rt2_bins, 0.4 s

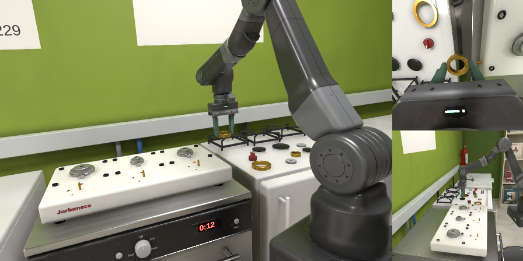R 588 -125 972, 0 -1 -100, 26 97 -1, 53. Base. Camera -159 528 1215, 80 -56 -23, -58 -81 -7

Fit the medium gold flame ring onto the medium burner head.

0 138 219 135 128 128 128 154 128 128 128
